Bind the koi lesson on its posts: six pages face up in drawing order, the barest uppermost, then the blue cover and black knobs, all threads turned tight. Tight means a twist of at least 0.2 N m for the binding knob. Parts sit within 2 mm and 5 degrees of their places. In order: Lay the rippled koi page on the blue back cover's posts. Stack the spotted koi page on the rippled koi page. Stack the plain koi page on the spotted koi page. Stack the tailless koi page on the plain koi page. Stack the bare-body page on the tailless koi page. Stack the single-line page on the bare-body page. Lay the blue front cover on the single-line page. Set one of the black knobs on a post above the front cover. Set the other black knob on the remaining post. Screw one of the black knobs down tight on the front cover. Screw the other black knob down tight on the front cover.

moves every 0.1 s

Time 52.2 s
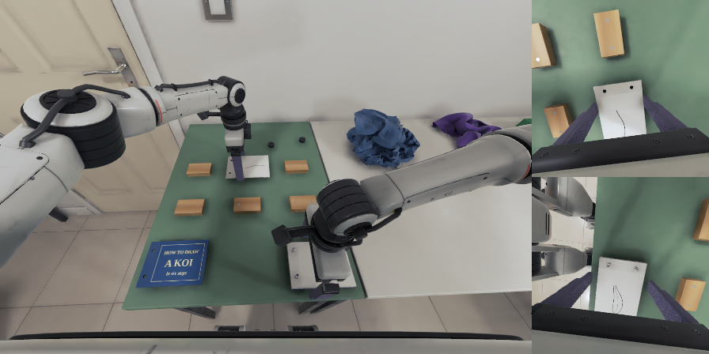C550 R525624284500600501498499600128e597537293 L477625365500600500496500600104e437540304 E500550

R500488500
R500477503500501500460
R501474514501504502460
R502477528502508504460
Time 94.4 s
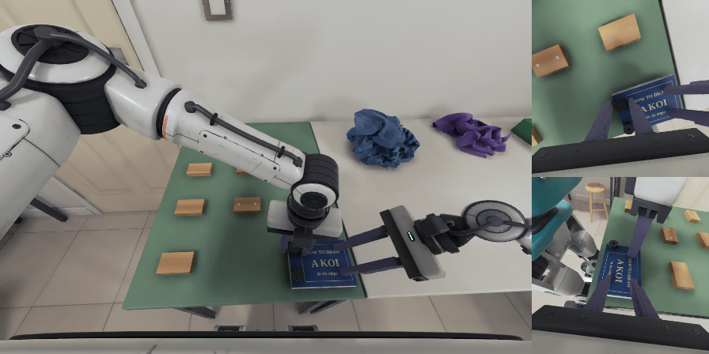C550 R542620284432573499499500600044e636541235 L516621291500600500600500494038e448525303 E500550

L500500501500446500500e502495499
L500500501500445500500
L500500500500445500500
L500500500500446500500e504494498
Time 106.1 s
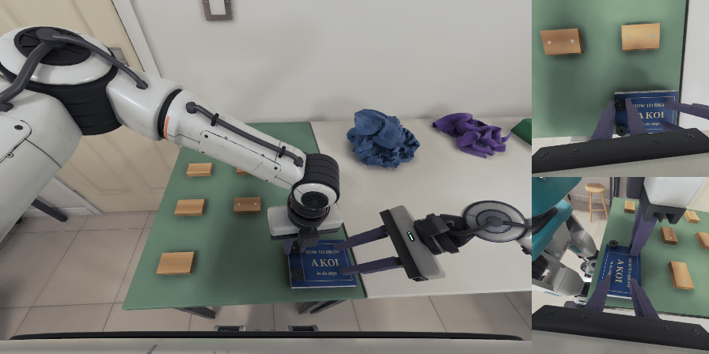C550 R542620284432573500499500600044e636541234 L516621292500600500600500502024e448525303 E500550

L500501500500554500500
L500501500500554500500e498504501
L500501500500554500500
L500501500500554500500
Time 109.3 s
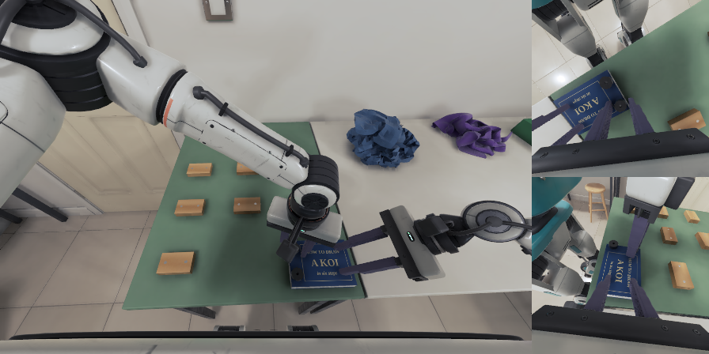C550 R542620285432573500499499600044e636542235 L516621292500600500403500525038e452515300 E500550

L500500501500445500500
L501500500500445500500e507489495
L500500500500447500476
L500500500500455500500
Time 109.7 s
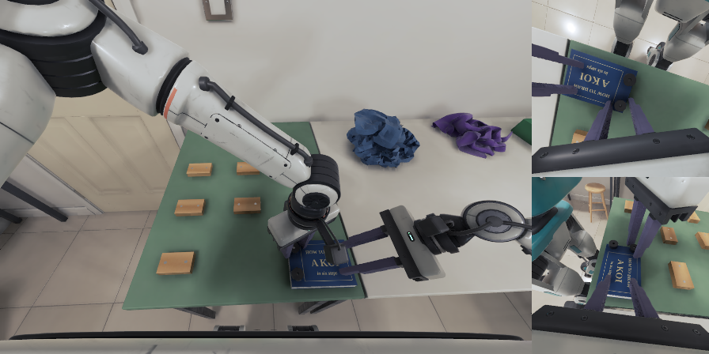C550 R542620284432573500499500600044e636541235 L516621292500600500416500445038e455511298 E500550

L500501500500466500500e506492495
L500500501500481500500
hold
hold
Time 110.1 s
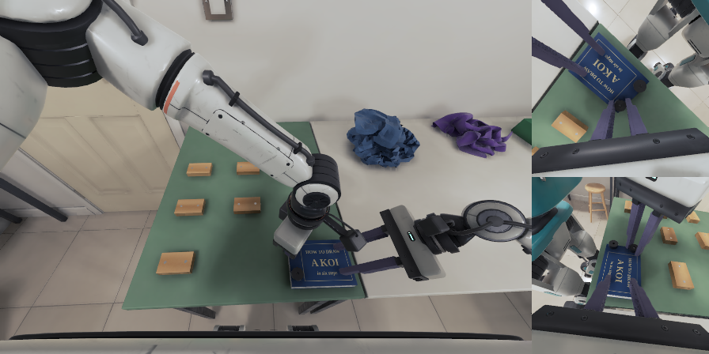C550 R542620284432573500499500600044e636541234 L516621292500600500439500421025e457508296 E500550

hold
hold
hold
L500500500500523500500
L501500500500546500500
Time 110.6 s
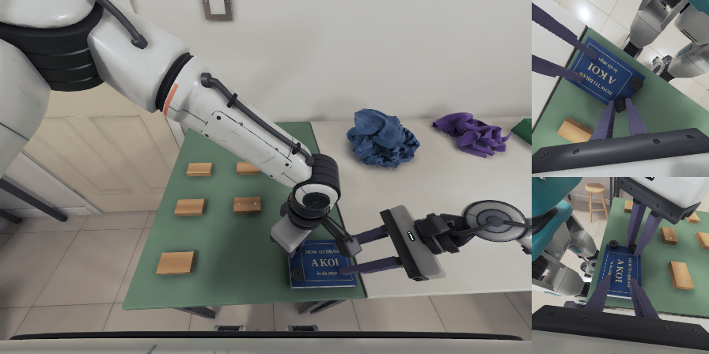C550 R542620284432573500499499600044e636541234 L516621292500600500421500438024e456509297 E500550

L501500500500553500500e493511506
L500500500499553500500
L500500500499554500500e494509504
L500500500500554500500
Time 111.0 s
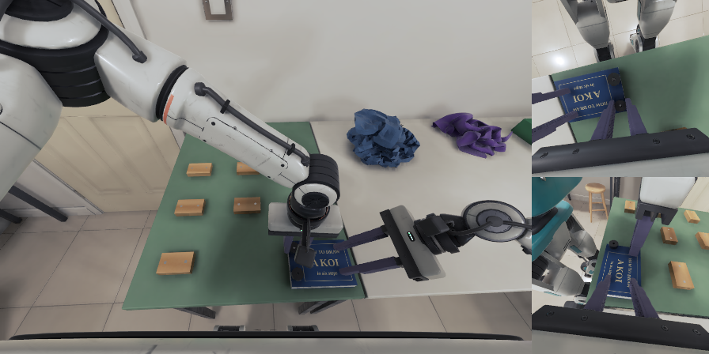C550 R542620284432573500499500600044e636541234 L516621292500600500401500516024e453514299 E500550

L500500500500554500500
L500500500500554500500e496508503
L500500500500554500500
L500500500500554500500
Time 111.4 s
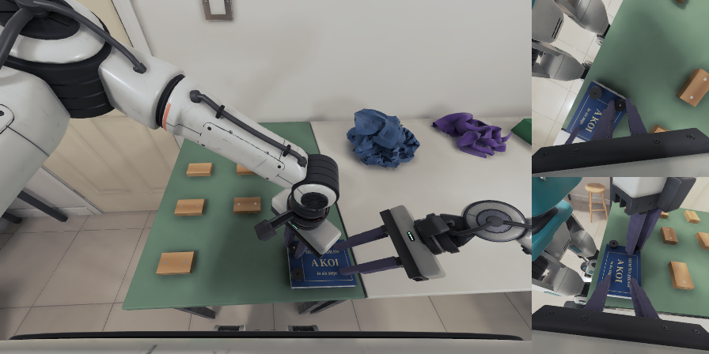C550 R542620284432573500499499600044e636541234 L516621292500600500444500583024e451518301 E500550

L500500500500554500500e497506502
L500500500500554500500
L500500500500554500500
L500500500500554500500e498505501
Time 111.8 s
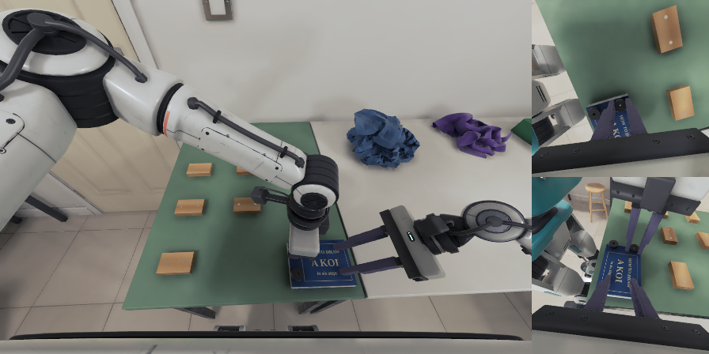C550 R542620284432573499499500600044e636541234 L516621292500600500523500597024e449522302 E500550

L500500500500554500500
L500500500500554500500
L500500500500554500500e499504501
L500500500500555500500
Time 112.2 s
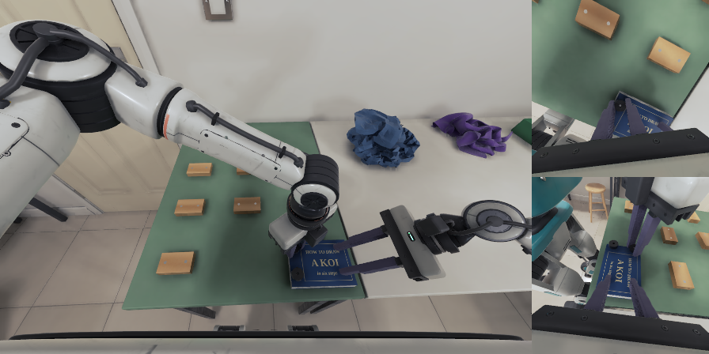C550 R542620284432573499499500600044e636542234 L516621292500600500587500549024e448524302 E500550

L501500500500555500500
L501500500500554500500e500502500
L501500500500550500500
L501499500500546500500
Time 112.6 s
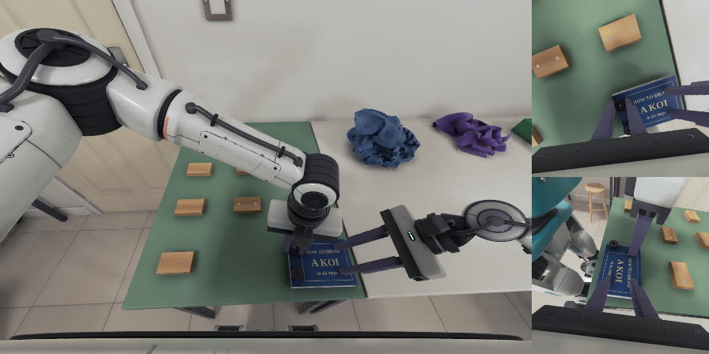C550 R542620284432573500499500600044e636541234 L516621292500600500597500475024e448525303 E500550

L500500500500541500500
L500500499500537500500e500500500
L500499499500534500500
L500499499500530500500
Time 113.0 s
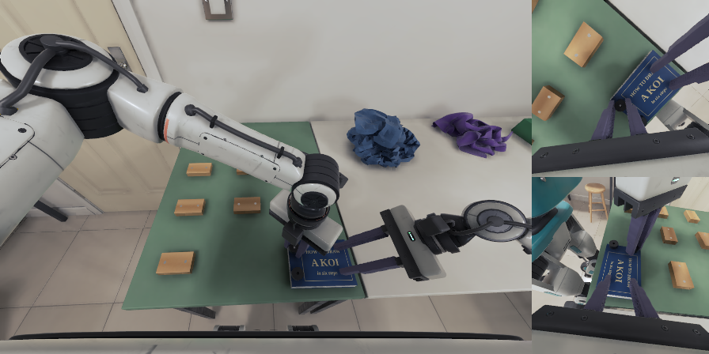C550 R542620284432573500499500600044e636541234 L516621292500600500571500430024e447526303 E500550

L500499499500526500500
L500499499500523500500
L501499499500521500500
L500499499500518500500
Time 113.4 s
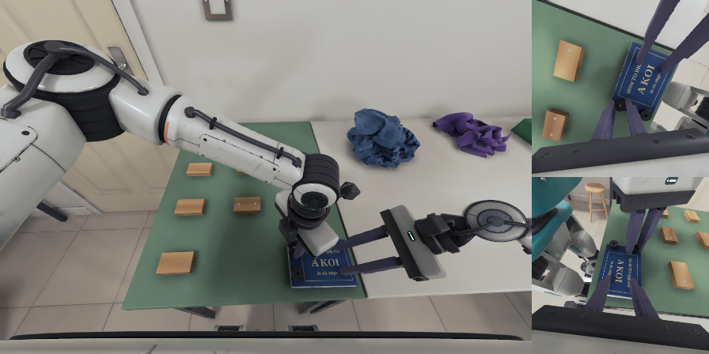C550 R542620284432573500499500600044e636541234 L516621292500600500546500411024e447528303 E500550

L500499499500511500500
hold
hold
L500499499500502500524
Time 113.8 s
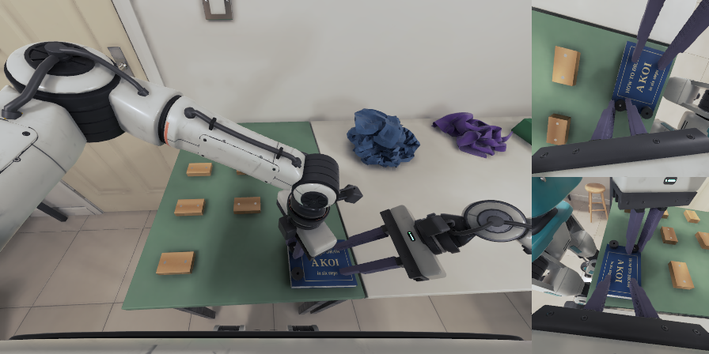C550 R542620284432573500499500600044e636541234 L516621292500600500541500409024e447528303 E500550

hold
hold
hold
hold
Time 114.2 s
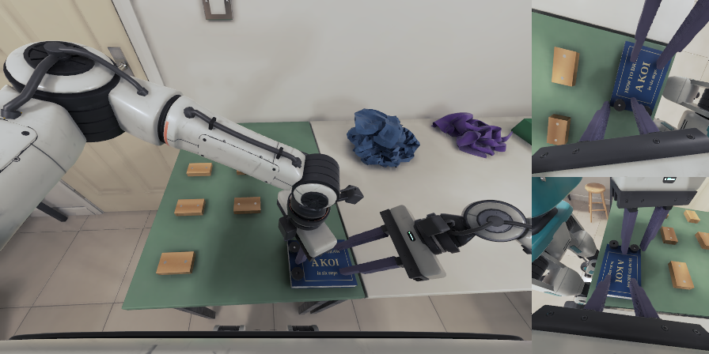C550 R542620284432573500499500600044e636541234 L516621291500600500540500408048e447528303 E500550

hold
L500501500500497500500e500498500
L500501500500482500500e502495499
L500500500500467500500
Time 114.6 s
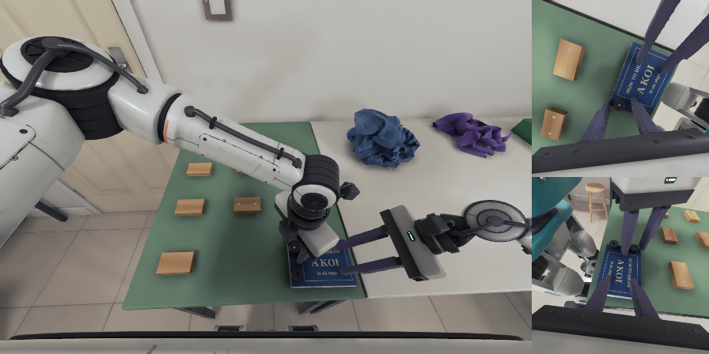C550 R542620284432573500499500600044e636541234 L516621291500600500556500417048e447527303 E500550

L501500500500460500500
L501500501500459500500
L500500501499459500500e500498500
L500500499499460500500
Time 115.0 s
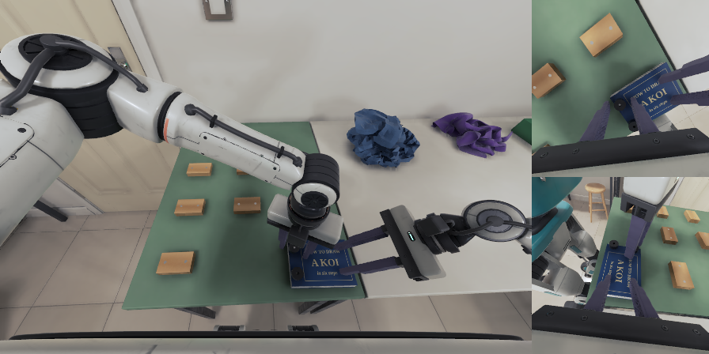C550 R542620284432573499499500600044e636542234 L516621291500600499594500466048e447527303 E500550

L500499494500469500500
L500498486500478500500e505492498
L500497476500481500500e509491497
L500498468500482501500
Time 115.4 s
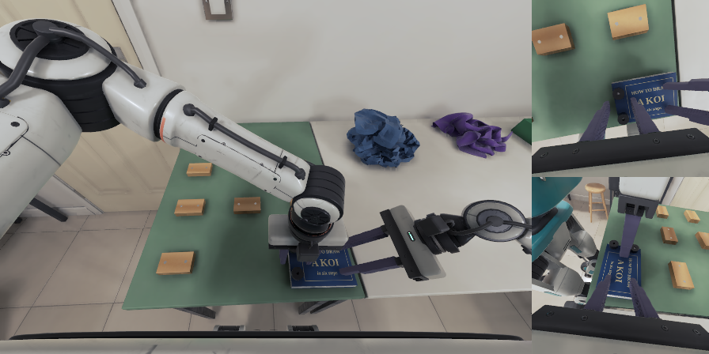C550 R542620284432573499499500600044e636541234 L516620283500600500600500501048e449523302 E500550

L501499472500482500500
L500500482500480500496
L500500492499468500500
L500500498499456500500e502496499
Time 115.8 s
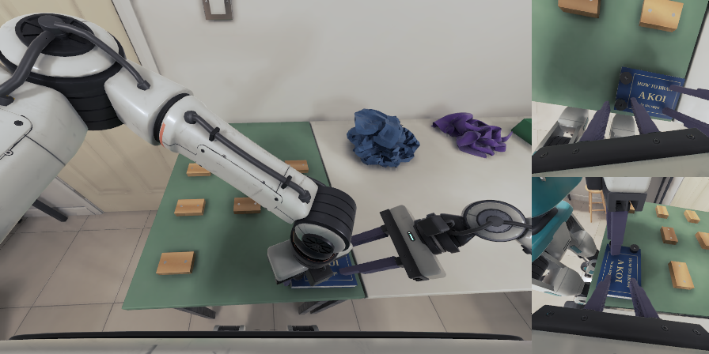C550 R542620284432573499499500600044e636541234 L516620276501600500591500542048e452522302 E500550

L500500500499450500500
L500500501500449501500
L500500500500449501500e504495498
L501500500500449500500
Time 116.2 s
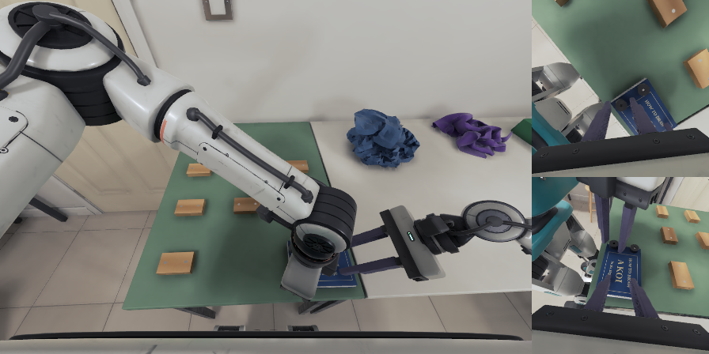C550 R542620284432573499499500600044e636541234 L516620276500600500535500594044e453521301 E500550

L501500500500449500500
L500500501500449500500e503495498
L500500501500450500500
L500500500499450500500
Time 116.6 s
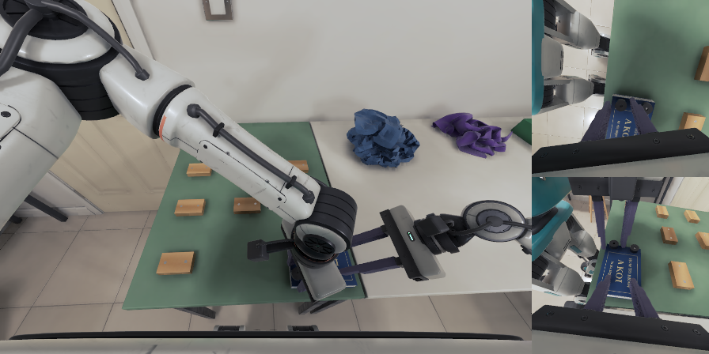C550 R542620284432573499499500600044e636541235 L516620276500600500460500591044e454518300 E500550

L500501500499449500500e502494498
L500501501500449500500
L500500500500449500500
L500500499500449500500
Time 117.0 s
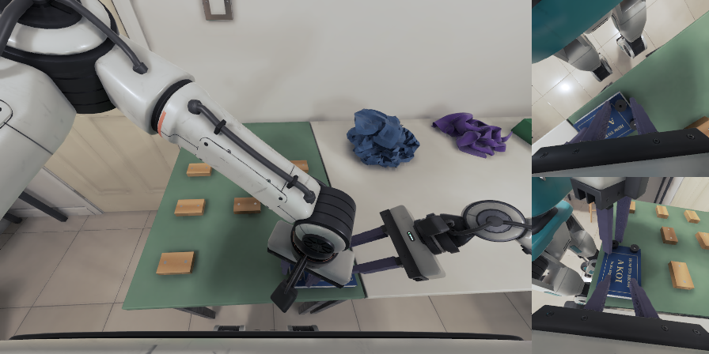C550 R542620284432573499499500600044e636541234 L516620276500600500407500536044e455516300 E500550

L500500500500449500500e504492497
L500500501499449500500
L500500500499450500500e504492496
L500500500500449500500
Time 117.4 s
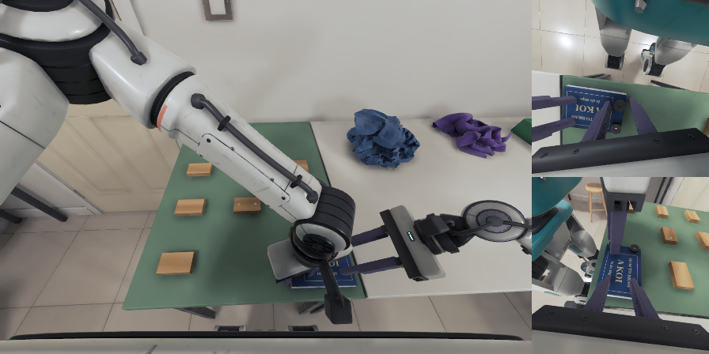C550 R542620284432573499499500600044e636541234 L516620276500600500408500461044e456513298 E500550

L501500500500449500500
L500500500500453500500
L500500501500471500500
Le502496498
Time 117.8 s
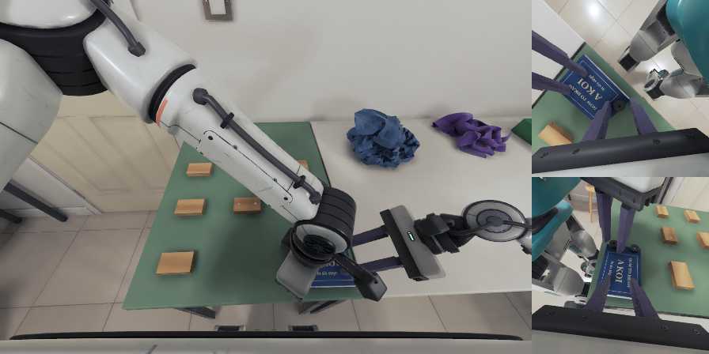C550 R542620284432573499499500600044e636541234 L516620276500600500443500418044e458510297 E500550

hold
L501500500500500500500
hold
L500500500
hold
L501500501
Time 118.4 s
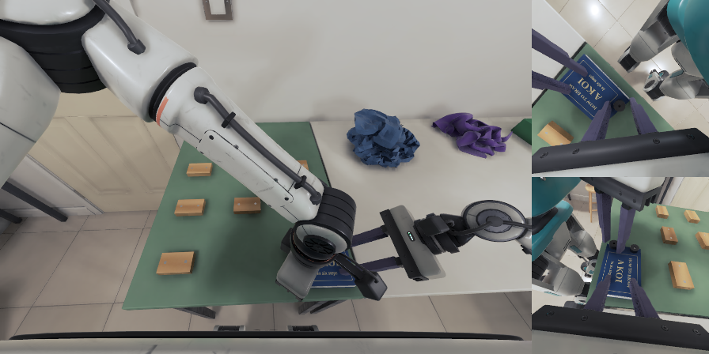C550 R542620284432573499499500600044e636541234 L516620276500600500443500418044e458509296 E500550

L501501502500500500470
hold
hold
hold
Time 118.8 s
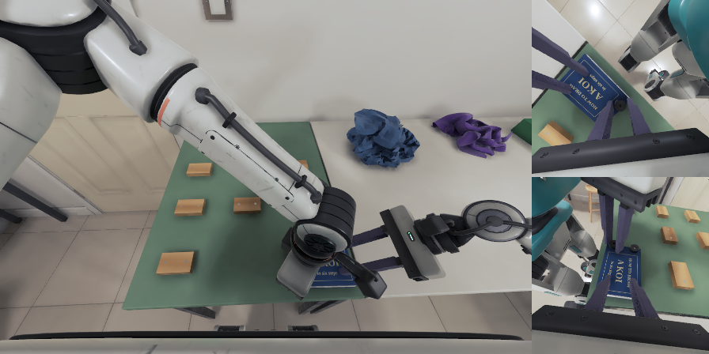C550 R542620284432573499499500600044e636541234 L517620277500600500443500418026e458510297 E500550

hold
hold
L500500500500504500500
L500500500500523500500
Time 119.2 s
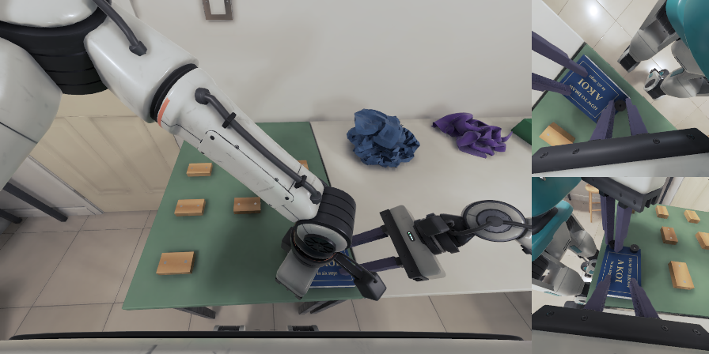C550 R542620284432573499499500600044e636541234 L517620277500600500437500422026e458510297 E500550

L500500500500544500500
L500500500500553500500e496509504
L500500500500554500500
L500500500500555500500
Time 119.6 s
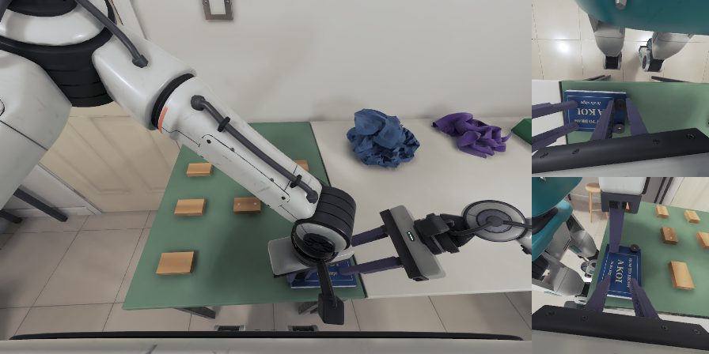C550 R542620284432573499499500600044e636541234 L517620277500600500400500491026e456514299 E500550

L500500500500555500500e497507503
L500500500500554500500
L500500500500554500500
L500500500500555500500e497506502
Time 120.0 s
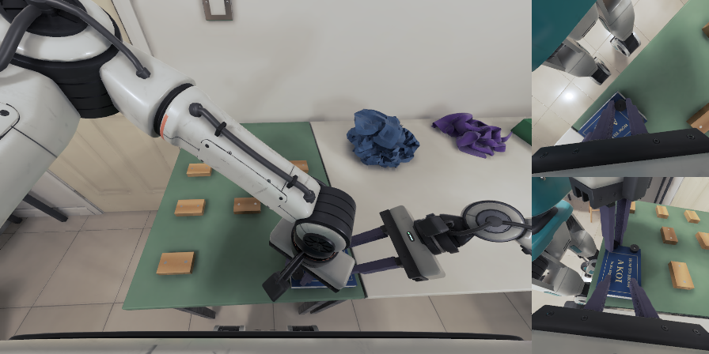C550 R542620284432573499499500600044e636541235 L517620277500600500426500567026e454518300 E500550

L500500500500555500500
L501500500500555500500e499503501
L500500500500555500500
L501500500500555500500
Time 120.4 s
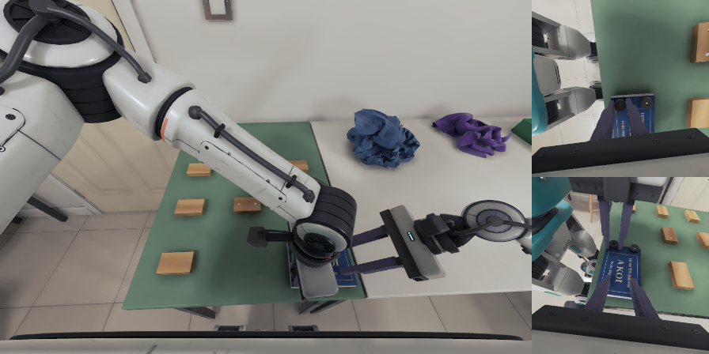C550 R542620284432573499499500600044e636541234 L517620277500600500501500600026e454519301 E500550

L500500500500554500500
L500500500500554499500e497502501
L500500500500555500500
L501500500500555500500
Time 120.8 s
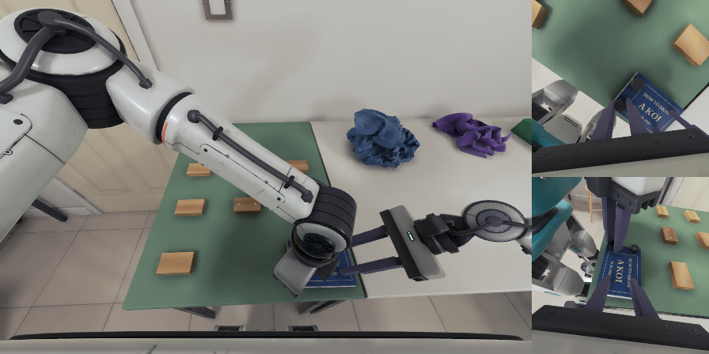C550 R542620284432573499499500600044e636541235 L517620277500600500575500566026e453522301 E500550

L500500500500555500500e499504501
L500500500500555500500
L500501500500555500500
L500501500499554500500e500502500
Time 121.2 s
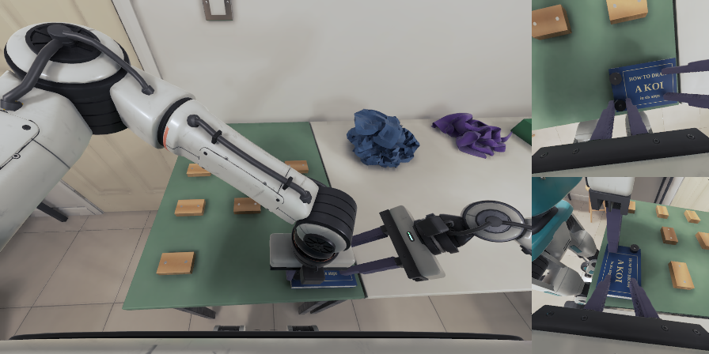C550 R542620284432573499499500600044e636541235 L517620277500600500599500489026e452524302 E500550

L500500500499554500500
L500501500500555500500
L500501500500555500500e499503501
L500501500500555500500
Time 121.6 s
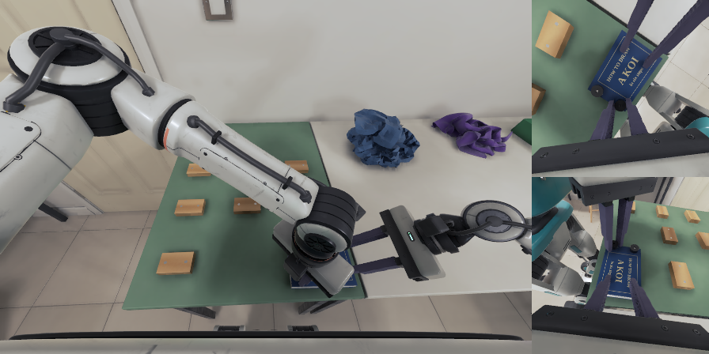C550 R542620284432573499499500600044e636542234 L517620277500600500558500419026e452525302 E500550

L500501500500552500512
L500501500499541500500
L500501500499526500500e499499500
L500501500500504500500
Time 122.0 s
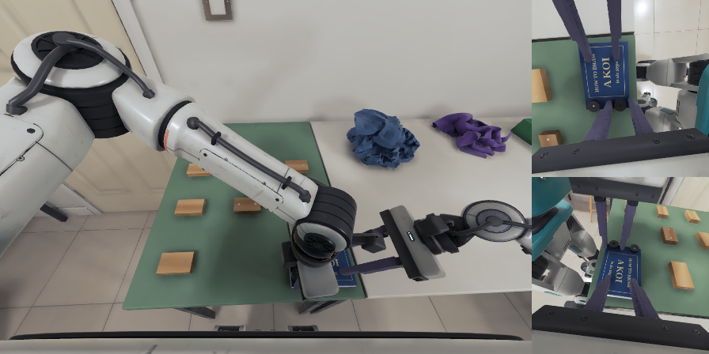C550 R542620284432573499499500600044e636541235 L516620277500600500511500401038e452526302 E500550

L501500500500484500500
L501499501500465500500
L500500501500451500500
L500500500500446500500e501495499
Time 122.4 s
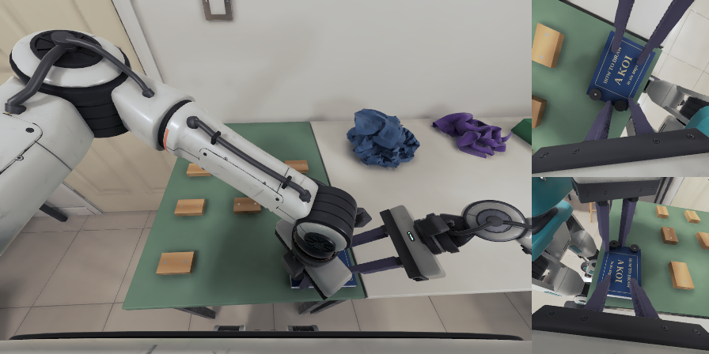C550 R542620284432573499499500600044e636541234 L517620277500600500564500423038e451525302 E500550

L500500500500446500500
L500500501500445500500
L500500501500445500500
L500500500500445500500e502497499
